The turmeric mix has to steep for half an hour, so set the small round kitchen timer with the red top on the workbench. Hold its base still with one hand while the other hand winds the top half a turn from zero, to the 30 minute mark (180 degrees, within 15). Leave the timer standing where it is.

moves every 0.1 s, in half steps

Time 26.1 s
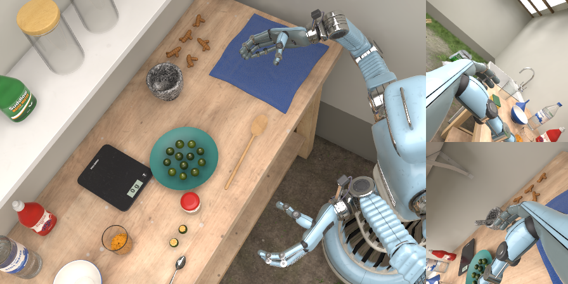C563 R503811474442509419425533557108t516523626i525655627m507655627r489656622l472656603e596859503 L506799333409516538538497593108t516477626i525345627m507345627r489344622l472344603e589768290

Lt501499500i500501500m500501500r500501500l500501501
Lt500498500i501506501m500511502r500508502l497497498
Li502511504r500510503l494498498
Lt499498500i502511503m500511502r499510503l493498498
Lt500498500i500511503m500511501r497511503l497509507
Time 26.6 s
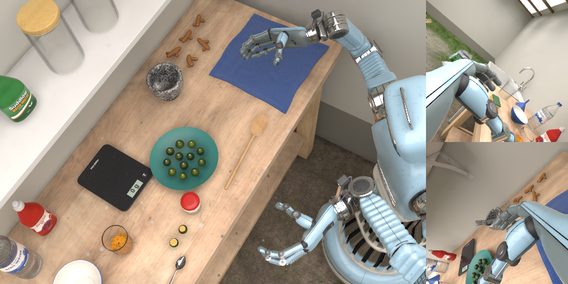C563 R503811474442509419425533557108t516523626i525655627m507655627r489656622l472656603e596859503 L506799333409516538538497593103t516475626i527355630m506356629r489354625l468345604e589768290

Li499510502m500511501r496511502l497509507
Li499509502m500511501r496511502l497509507
Li500507501m500510500r497511502l498510506
Lt500501499m500507499r498511501l498510506
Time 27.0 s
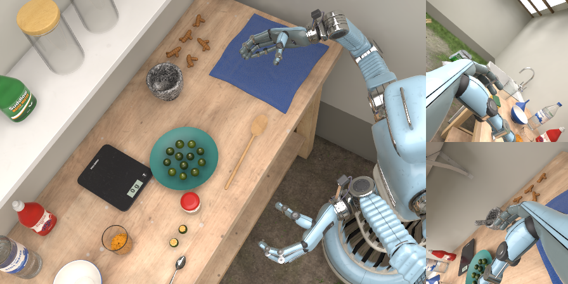C563 R503811474442509419425533557108t516523626i525655627m507655627r489656622l472656603e596859503 L506799333409516538538497593091t516475627i526366632m506369630r484367628l464358614e589768290

Lt499508498i500503499m500505499r500511501l498510505
Lt499509497i500502499m500504498r501510500l499510505
Lt499510497i499502499r501510500l499510504
Lt500504499i499503499m500502498r501510499l500510504
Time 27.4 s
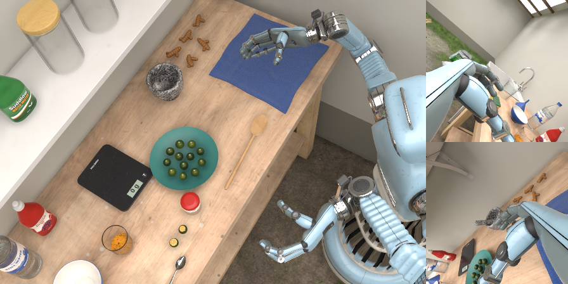C563 R503811474442509419425533557108t516523626i525655627m507655627r489656622l472656603e596859503 L506799333409516538538497593094t515483624i526369632m506376628r484381628l463372621e589768290

Rt501501500i500498500m500499500r500499500l500499501 Lt500502499r501510499l501510503
Rt499507502i500497500m500489502r500492502l497503498 Lt500500501i500503499r501510499l503509503
Rt496508502i500497500m501489502r500490503l494502498 Lt500499501i500503499r501510498l504509502
Ri500497500m502489502r499490503l493502499 Lt500501500i500503499r501510498l504509502
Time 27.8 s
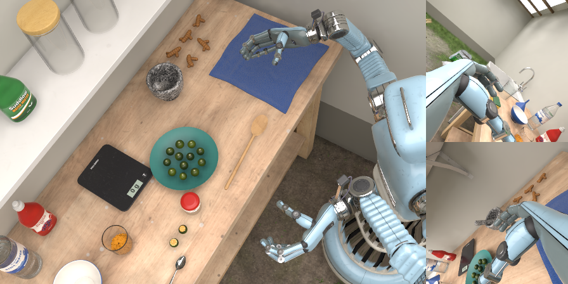C563 R503811474442509419425533557105t515528628i525652627m507647629r489649624l469656603e596859503 L506799333409516538538497593086t516477627i525373630m506376627r485394627l465384625e589768290

Rt498504501i500496500m501489501r497489503l497491507 Lt499503499i500503499r502509498l504509502
Rt499503500m498489501r496489502l497491507 Li500503499r502509497l504509501
Rt500502500i500496500m496490501r496489502l497491507 Lt500502499i500503499r501509497l504509501
Rt500502500m497490500r497489501l498491506 Li500503498r501509497l504509501
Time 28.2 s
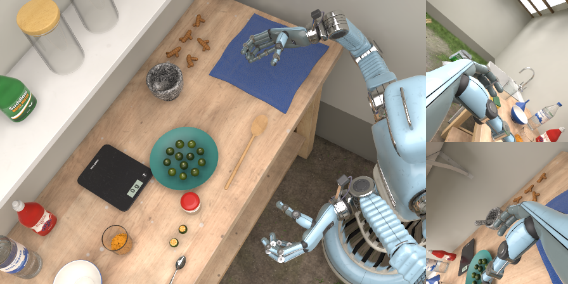C563 R503811474442509419425533557092t512532628i525648627m506634630r485636627l464647610e596859503 L506799333409516538538497593086t515479626i525377629m506376627r487405623l471396627e589768290

Rt501505501m499490500r498489501l498490506 Lt500503499r501509496l504510500
Rm500490500r500489501l498490506 Lt500502499i500502499r501508496l504510500
Rt500502500m500490499r501490500l499490505 Lt500502499r501508496l504510500
Rt500502500m500490499r501490500l499490505 Lt500501499r501508496l503509499
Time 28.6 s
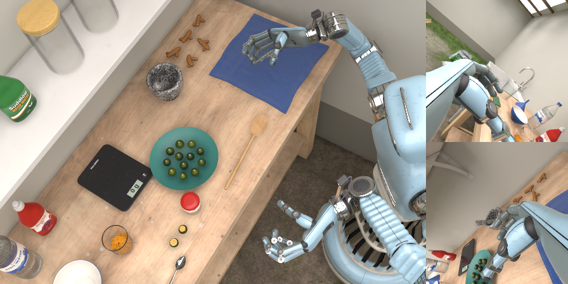C563 R503811474442509419425533557081t513536629i525646627m505621630r483622628l461635617e596859503 L506799333409516538538497593088t515483625i525380627m506376627r488416619l475407627e589768290

Rt500502499m500490498r501490499l500490504 Lt500501500r501508495l503509499
Rm500490498r501490499l501490504 Lt500502499r501508495l503508499
Rt500503499m500490498r501490499l503491503 L500500498r501507495l504509498
Rt501505499m500491497r501490498l504491503 L501504492504498498500t500501500r501507495l503506498
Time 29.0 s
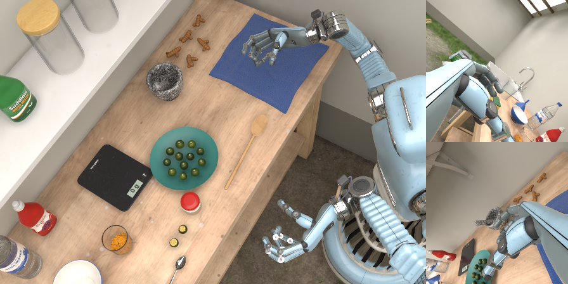C563 R503811474442509419425533557073t513538628i525646627m505609627r485610627l463623623e596859503 L506799332409516538538497593090t515484624i525380627m506376627r490426613l479419626e589768290

Rm500491497r501490498l504491502 L502512480512496495500t500499500r501507494l502503499e515500493
Rt501506500m501491497r502491498l504491502 L500518468521492492500t500501500r501506494l502503499e525498488
Rt501508500m501491496r502491497l504491502 L503526458529488488500t500501499r501506494l502504498e531502484
Rt501509500m500491496r501491497l504491501 L506536452539486487500r500506494l502502499e538506479
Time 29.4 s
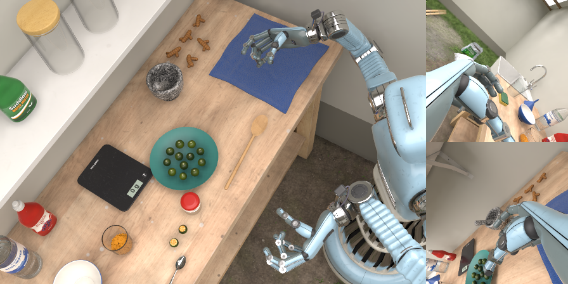C563 R503812474442509419425533557060t514545628i525646627m505597623r487598624l468611625e596859503 L506804326408516535532481593089t515483625i525380627m506376627r491434606l480425624e594769287

Rt501509500m500492496r501491497l504491501 L510542449551484486500r500506494l502502499e548510474
R502498500t501509500m500492496r501491496l504491501 L514548449563482487500t500501500r500505494l502502498e554514470
Rt501508500m500492495r501492496l503490500 L517552457577480488500t500503499r501505494l502502499e557524466
Rm500492495r501492496l503490500 L518552471591478489500t500502499r501505493l502501499e557534462
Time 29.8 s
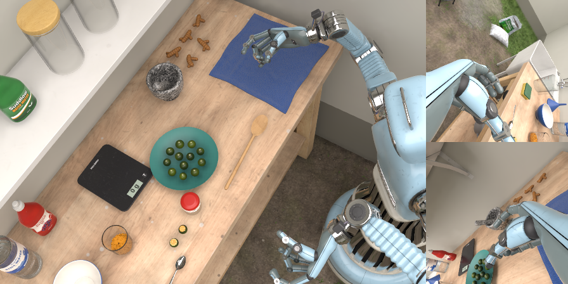C563 R503811474443509419425533557044t516556628i525646627m505587618r488586620l472600627e596859503 L508814315405510528516436575090t515484624i525380627m506376627r491440599l481429622e605772280

Rm500493495r501492496l503491499 L519548493603476492500t500499500r501505493l502502498e555542462
Rm500493495r501492495l504491499 L513536515617476497500t500499501r500504493l502501499e551554462
Rm500493495r501493495l504491499 L503514534628476500500t499500500r500504493l503502498e545568459
Rt500502498m500494494r501493495l504491498 L492486548640476501500t500501500r500504493l503502498e533578460
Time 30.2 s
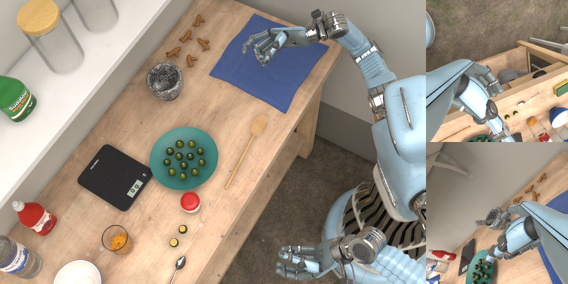C563 R503811474443509419425533557034t516561629i525646627m505578611r489576614l477588625e596859503 L511821317401494511505400498088t515482625i525380627m506376627r491445590l482430621e617784271

Rt500502500m500494494r501493495l504491498 L482456553648478501500t500501500r500503493e521588461
Rt500502501m500494494r501493494l504491498 L472428546654478500500r500503493l502502498e505594466
Rt500502501m500494494r501494494l504491497 L462404529661482496500t500499500r500503493l502502498e488602469
Rt500502500m501495494r501494494l504491497 L452396504663486492500t500502499r500502493l502502498e472602476
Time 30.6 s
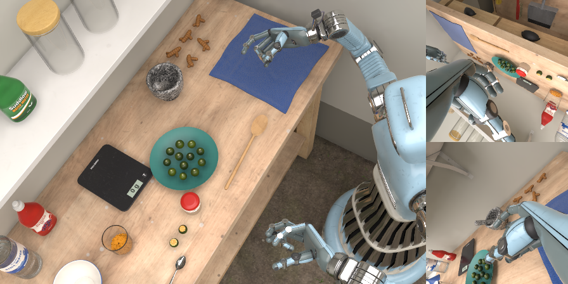C563 R503811474442509419425533557030t516562629i525646627m505571605r490568607l480576623e596859503 L505806325401499486514465407085t516479626i525380627m506376627r491449581l484434618e618804264

R500500498t500502500m501495494r500494494l504492497 L441402480662488486500t500503499r500501494l502502498e453602482
Rt500502500m500495493r500494494l503493497 L431422461656492478500t500502499r500500496l501502498
Rt500502500r500495494 L417452452651496469500r500499496l501502498
Rm500495494r501495494l502498498 L407488457641498463500l501502498
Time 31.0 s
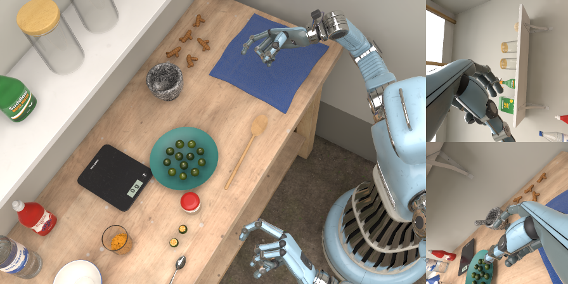C563 R503811474442509419425533557028t517562630i525646627m505567598r491561600l482567619e596859503 L489790318406533498526571435089t515483625i525380627m506376627r491450574l485436616e605824262

Rt499502499m500496493r501495493l502499498 L398526476630500456500r500499497l501502498
Rt499502499m500496493r501495493l503499498 L396558502616502449500t500501499r500498497l501502498
Rm500496493r500496493l503499498 L401582531603502444500t500502499l501502498
Rt499499499m501496493r500496493l503498498 L415594558587502440500r500498497l501502498
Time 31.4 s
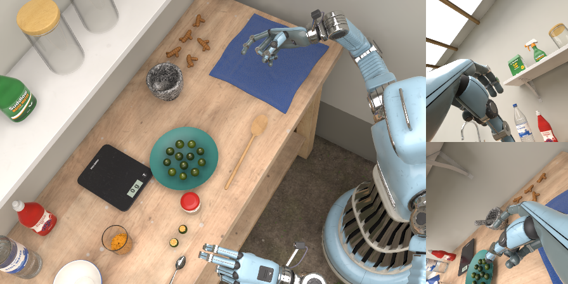C563 R503811474442509419425533557025t517564629i525646627m505563593r492556593l482564617e596859503 L470800318421550535555583504089t515484624i525380627m506376627r491448571l485438614e584835267

Rt499498499m501497493r500496493l503499498 L430600579571504439500t500502499r500498497l501502498
Rt499497499m500497493r500497493l503499498 L449600588555504442500l501502498e424508544
Rt499497499m500497493r500497493l503499498 L467594592542502447500r499498498l501502497e437498541
Rm500497493r500497493l503499498 L484582585532502452500r499498498e445492538
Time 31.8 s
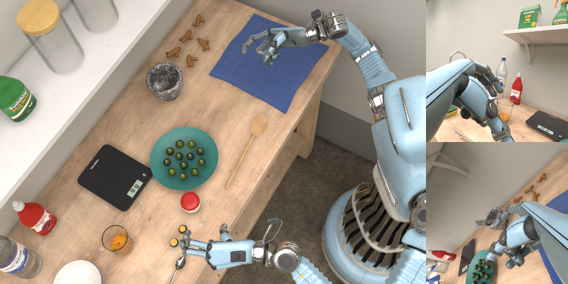C563 R503811474442509419425533557027t517560628i525646627m506560585r491552583l484562615e596859503 L456825340450555567587534536091t515486623i525380627m506376627r491446567l485441611e567837277

Rm500498493r500498493l503498498 L494570574521502457500r499498498l502502497e454492531
Rm500498493r500499494l502498498 L501554560515502467500r500498498l502502497e464490525
Rm500498493r500500495l502499498 L505540544510502475500r500498498l502502497e474492520
R502498500r500501496 L504522528505500484500r500498498l501502497e483494513
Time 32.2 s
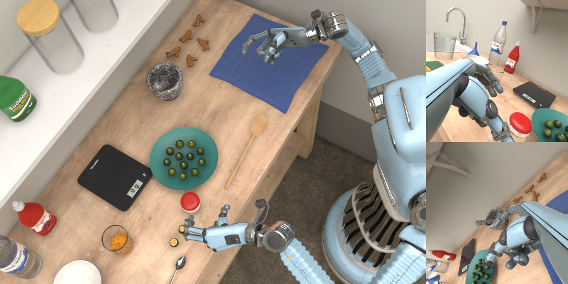C563 R503811474442509419425533557028t517558627i525646627m506559581r491550575l484559613e596859503 L456838355466557575592505538092t515486623i525380627m506376627r491443564l486443608e559836283

Rm500499494r500501497l502499498 L503510510500500494500l501502497
Rr500501497l502499498 L502502502l501502497
Rr500501497l502499498 Ll501502497
Rm501499495r500502497l502499498 Ll501502497
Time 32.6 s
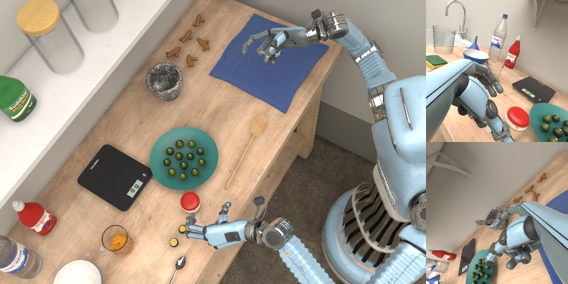C563 R503811474442509419425533557028t517558627i525646627m505559579r491552571l485558610e596859503 L457840356468557575592502538092t515486623i525380627m506376627r490442563l486445605e558836284

Rm501499495r500502497l502499498 Ll501501497
R495502490504496504500l502499498 L500500500l502501497
R484504475511490509500r500502497l502499497 L498500500l502501497
R469506458519484515500 L496504502l502502497
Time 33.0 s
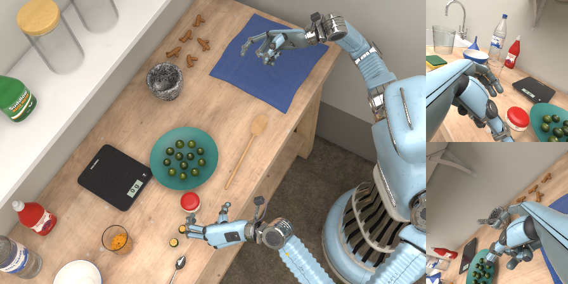C563 R501812471445510417422528555028t517558627i525646627m506559579r491554568l486556608e595861502 L456840356468557575593502538092t515486623i525380627m506376627r490442563l487447602e557836284

R458510441524476522500r499502498l501499497 L496504502l501502497
R451512428530470528500r499502498l501499497 L494504502l501501497
R446514420536468533500r499502498l501498497 L494504504l501501497
R442516417538466533500r500502498l502498497 L494506504l501501497
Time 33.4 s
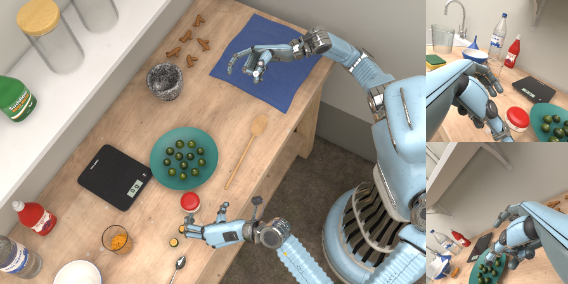C563 R491815456461521410408500540028t517558627i525646627m506559579r490557565l486555604e588866499 L455841357468557575593502538092t515486623i525380627m506376627r490442562l486448599e557837285

R444514418538464533500r500502498l502498497 L494506504l501501497
R446514420537464535500l502499497 L494506504l502501497
R448514420537466535500l501499497 L494506504l502501497
R450514422537466535500l501499497 L494506504l502501497
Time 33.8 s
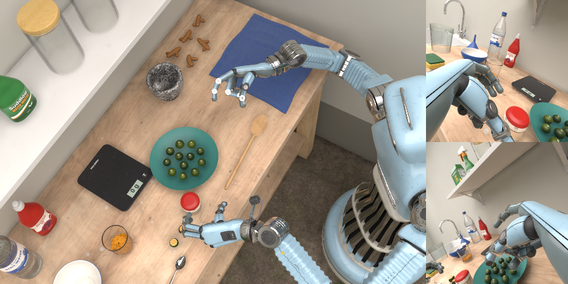C563 R481820439478539411405471511028t517558627i525646627m506559579r490558563l486553601e578865498 L454842358468557575593502538092t515486623i525380627m506376627r490442562l486449596e555838287

R500498502500500500500l501499497 L500500500l501501497
Rl502499497 Ll501501497
R498500498l502499497 L502498498l502501497
Rl502499497 Ll502501496
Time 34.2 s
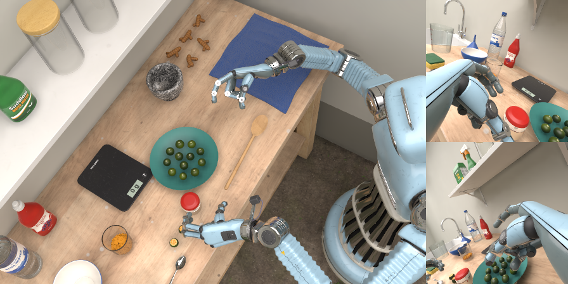C563 R481820439478539411405471511028t517558627i525646627m506559579r490558562l487552598e578865498 L454842358468557575593502538092t515486623i525380627m506376627r490442562l486450594e556838287

Rl501499497
Rl501499497
Rl501499497e511480515 Ll502501496
Rl501499496e526454534
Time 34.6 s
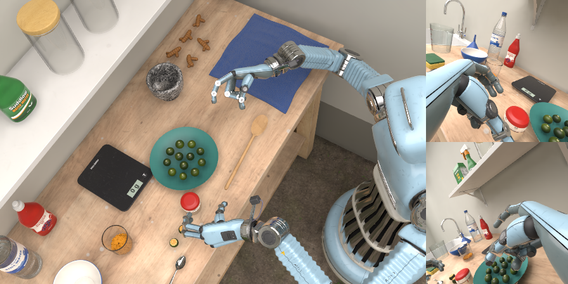C563 R480820438478539411405471511028t517558627i525646627m506559579r490558562l486551596e579864498 L454842358468557575592502538092t515486623i525380627m506376627r491442562l486450592e556838286

R500500502
R500502504m500500495l502499496 Ll502500496
Rl502499496
R500500502l502499496
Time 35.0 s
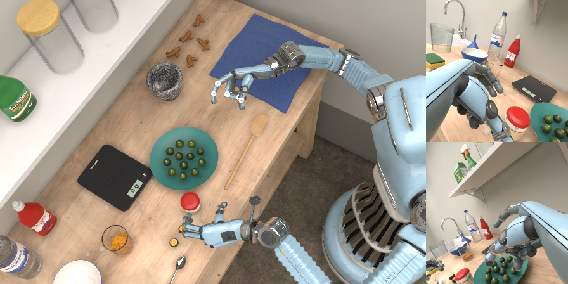C563 R480820438478539411405471511028t517559627i525646627m506559578r490559562l486550593e579864498 L454842358468557575592502538092t515486623i525380627m506376627r491442561l485450589e556838286

Rl502499496 Ll503501496
R502500500m501500495l502499496
R518498505l502499496 Ll503501496
R537494511l502499496 L498502502
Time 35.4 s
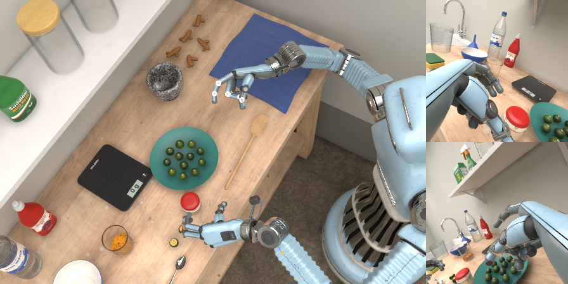C563 R482820439478539411405471511028t517559627i525646627m506560578r491559561l485550590e580864498 L453842358468557575593502538092t515486623i525380627m506376627r491442561l485451588e556838287

R547490510510492501500m500500495l502499496 Ll503500496
R546490507524484502500l503499496 L498502500
R532488502538474505500 L496504500500498500500l503500496
R518488495546468507500l503500496 L496504498l503500496
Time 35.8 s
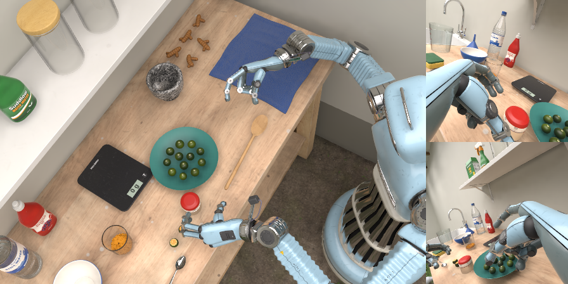C563 R491818441486553416405469496028t517559627i525646627m505560577r491559561l485549588e585858503 L453843358468557575592502538092t515486623i525380627m506376627r491441561l484451586e555838287

R509488489549464510500 L494504498
R501490486549464510500m501500495 L494504498l503500496
R493494481549464512500l503500496 L496504500
R490496479547464516500 L496504500500498500500l502500496
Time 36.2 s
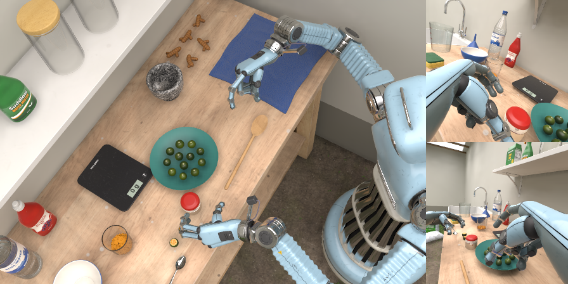C563 R492818439501580441414470458028t517559627i525646627m506560577r491559561l484549586e574844506 L452844358467557575592502538092t515486623i525380627m506376627r491441562l484451583e555839288

R486498475545462519500l503500496 L496504498
R482500469543462521500l503500496 L496504498l502500496
R477502464540462525500l503500496 L496504500l503499496
R471504460536460527500l503500496 L496504500
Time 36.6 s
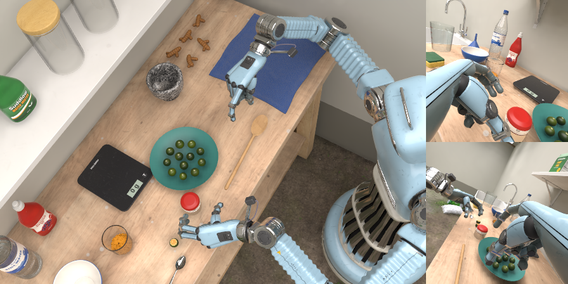C563 R488819434500596471436478426028t517559627i525646627m506560577r491559561l484549583e561829505 L451845358467557575592502539092t515486623i525380627m506376627r491442562l484451580e554839288

R462508451532458528500l503500496 L496504500500498500500l502499496
R454512444528456532500 L496504500
R447516436519456536500l502500496 L496504500l502500496
R439520427513456535500 L496504500l502499496
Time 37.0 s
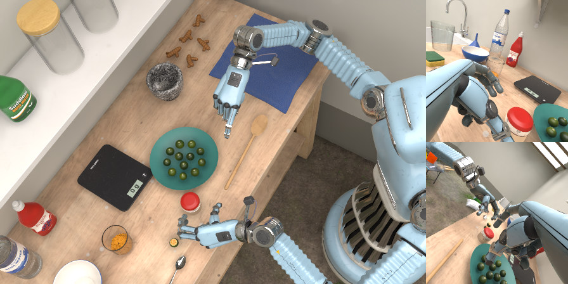C563 R477822423484598490469485406028t517559627i525646627m506560577r491559562l484549581e545824496 L449846358466557575592502540092t515486623i525380627m506376627r491442562l483451576e554840289

R436524421508458533500l502500496 L496504500
R436524417504462530500l502501496 L496504500l502499497
R440526417500466528500 L496504500500498500500l502499497
R442528415498470524500l502501497 L496504500l502499497
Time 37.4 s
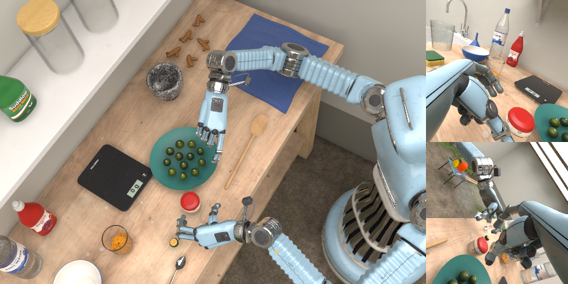C563 R462827405466593486502486401028t517559627i525646627m506560577r491559562l483549577e527829478 L448847358466557574591502541092t515486623i525380627m506376627r491442562l483450573e553841290

R446532414496476520500l502501496 L496504500l502499497
R448534412499480516500 L496504500l502499497
R456530420501486510500l502501496 L496502500l501499497
R463526433502494506500l502501496 L498502500l501499497
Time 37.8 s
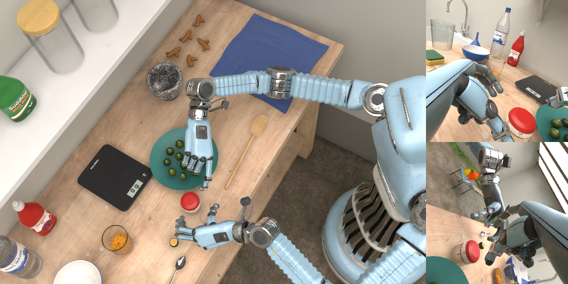C563 R451833387459589480521487403028t517559627i525646627m506560576r491559562l483550573e517830459 L447848358465558574591502541092t515486623i525380627m506376627r491442562l483449570e553841291

R472522448504498504500 L500500502500498500500l501499497
R481516462l502501497 L500500502l502499497
R490510479502502502500l502501497 Ll502499497
Rl501501497 Ll502499497
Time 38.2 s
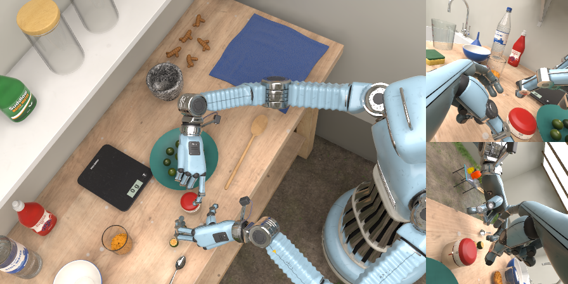C563 R446837379457588481522490403028t517559627i525646627m506560576r491559562l483551570e514828451 L447848358465558574591502542092t515486623i525380627m506376627r491442562l482448568e553841291

Rl501501497 Ll502499497
Rl501501497 Ll501499497
R500502500l502501497 L500502500l501499497
R494516498l502501497 L493510516l501499497
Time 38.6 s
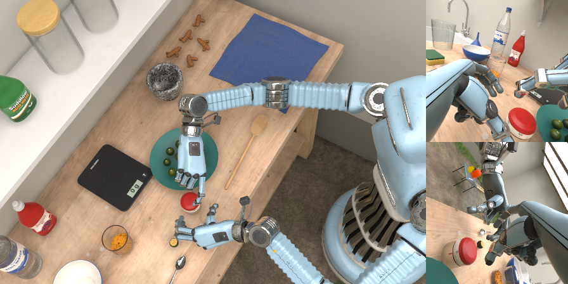C563 R446837379457588482521490403028t517559627i525646627m506560576r491559562l482552568e514829451 L447848358465558574591502542092t515486623i525380627m506376627r491442562l481447565e553841291

R486534497l502501497 L483522535l501498497
R484550497l501501497 L476536546l501498497
R486558497l501501497 L478544549l501498497e479524543
R492556497l501501497 L483546539l501498497e485522535
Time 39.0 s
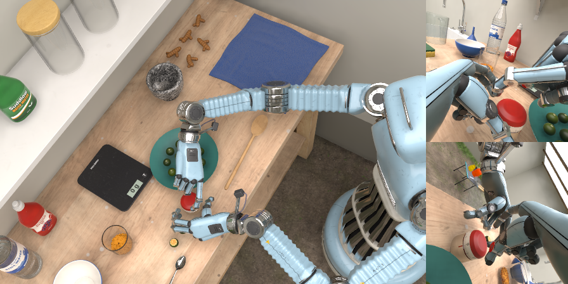C563 R442848378457588481521490403028t517559627i525646627m506560576r491559562l481553565e514833449 L442856367465558574591502542092t515486623i525380627m506376627r491441562l481446561e548846300

R494546500l501502497 L488542527
R498532500l501502497 L495534518l501498497
R502522498l501502497 L497524510l500498498
R502510498l501502497 L500512504l500498498
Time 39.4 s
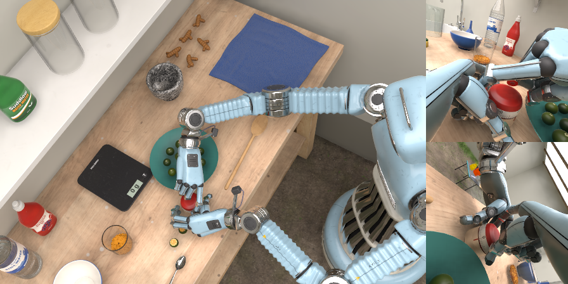C563 R442856378457588481521490403028t517559627i525646627m506560576r491559562l481554562e515837448 L440864371465558574591502542092t515486623i525380627m506376627r491441562l480444559e547850304

Ll500498498
Rl501502497 Ll501498497
Rl500502497 L500500500
Lt500492502i500506500l501499497
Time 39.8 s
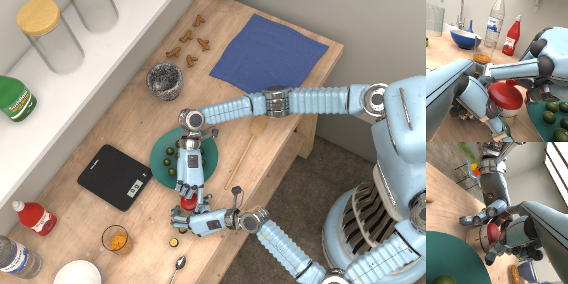C563 R442856378457588481521490403028t517559627i525646627m506560576r491559562l480556559e515837448 L440864371465558574591502542092t515486623i525380627m506376627r491441562l479442556e547851305

Rl500502498 Li502509500
Lt500492503i501510499
Rl501501499 Lt500491503i501510499l502501500
Lt501491502i499510498l502501502
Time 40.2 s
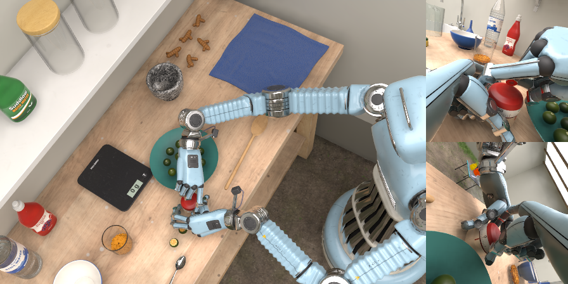C563 R442856378457588481521490403028t517559627i525646627m506560576r491559562l479558557e515837448 L440864371465558574591502542079t515478625i526389627m506376627r491442562l479441555e547851305

Li500509498l502501503
Lt501493502i499509498l501500503
Lt501491502l501500503
Lt501491502
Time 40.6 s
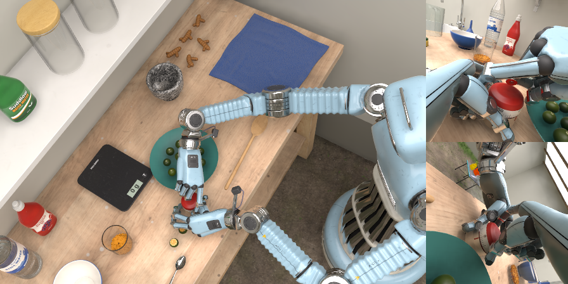C563 R442856378457588481521490403028t517559627i525646627m506560576r491559562l479558557e515837448 L440864372465558574591502542072t515472627i527392627m506376627r491442563l480443557e547851305

Ll501499501
Lt502491502l501498500
Lt502490502l501498498
hold
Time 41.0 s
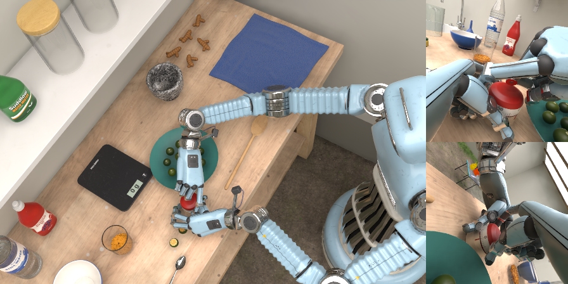C563 R442856378457588481521490403028t517559627i524646627m506560576r491559562l479558557e515837448 L440864372465558574591502542071t516470627i528389627m506376627r491441563l479442557e547851305

Rt499506499i500495500
Rt497509500i501489502 L500498500502502500500
Rt497510500i502489502m500500495
Rt498508500i502489502
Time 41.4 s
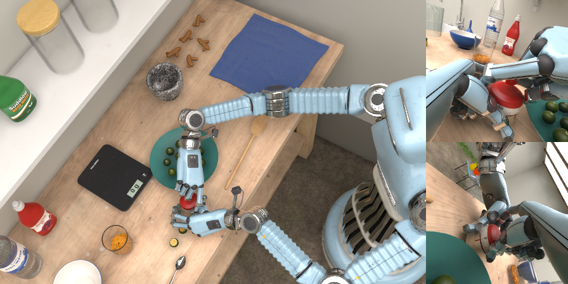C563 R442856378457588481521490403020t517564627i525641628m506561576r491559562l479558557e515837448 L440864372465557574591502542071t516469627i528388628m506376627r491441562l479442556e547851305

Rt497511498i503489501
Rt496515497i503489502
Rt496517496
Rm501500495
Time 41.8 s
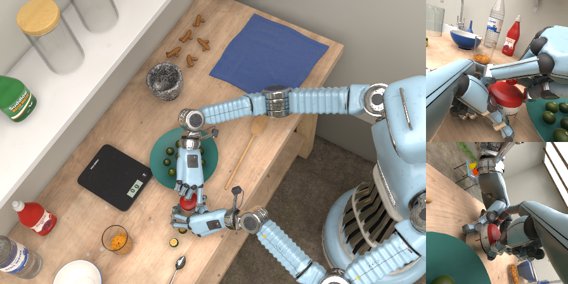C563 R441856378457588481521490403015t516569628i528640628m505561576r491559562l479558557e515837448 L440864372464557574591502542071t516469627i528388628m506376627r491441562l479442556e547851305

R502502500500498502500t496514496
hold
hold
R504500498502504494500
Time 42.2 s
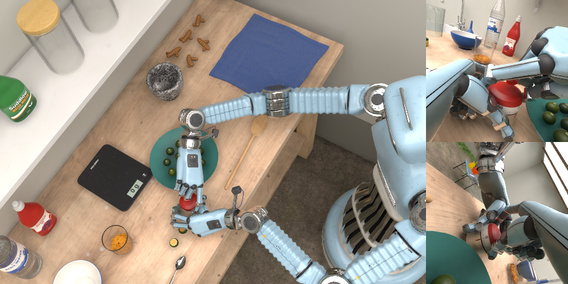C563 R441856378457588481520489403015t515570627i529642628m505561575r491559562l479558557e515837448 L440864372464557574591502542071t516469627i528388628m506376627r491441562l479442556e547851305

R504500498505514488500
R504500498505526480500
R504498496506534472500
R502498496504538468500e501488514
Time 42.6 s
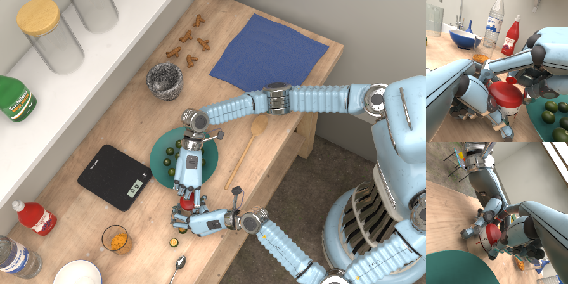C563 R442856378468594492500491400014t514571627i531641629m505562575r491559562l479558557e516837451 L440864372465557574591502541071t515469627i528388628m506376627r491441562l479442556e547851305

R502500496502542468500
R502500498500542468500
R502500498498540468500
R502500498494542469500
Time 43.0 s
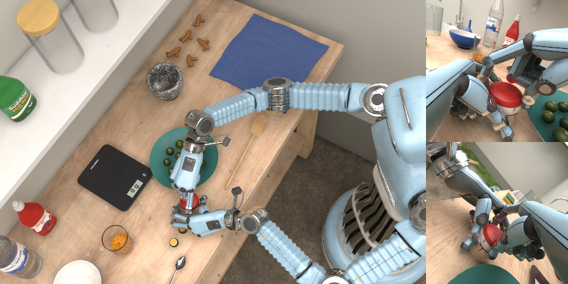C563 R443856378491600499468496405014t514571627i531641629m505562575r491559562l479558557e516835453 L440864372466557574591502541071t515469627i528388628m506376627r491441562l479442556e547851304

R502500500492542469500
R502500502490542469500
R502500500488542471500
R504500500488544479500
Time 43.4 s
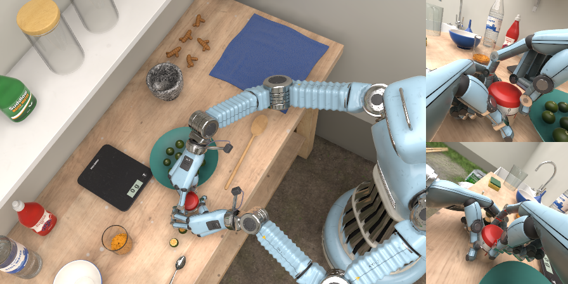C563 R444856378510599492442499418014t514571627i531641629m505562575r491559562l479558557e516835455 L440864372466557574591502541071t516469627i528388628m506376627r491441562l479442556e547851304

R506500500491548487500
R508500499494550494500
R508500497498552496500
R508500495500552498500
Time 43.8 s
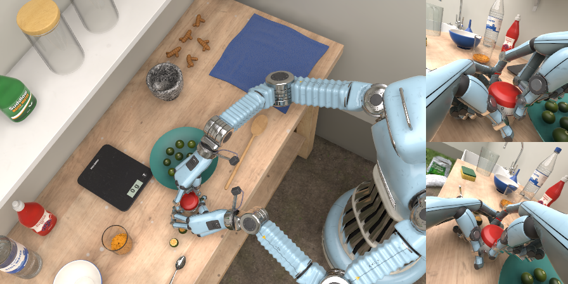C563 R446857377512597481414501449014t514571627i532641628m505562575r491559562l479558557e518837460 L440864372466557574591502541070t516469627i528388628m506376627r491441562l479442556e547850304

R508498495500552498500
R506498494500552498500
R506498494500550500500
R504498494500542500500 Lt500499501l501501500
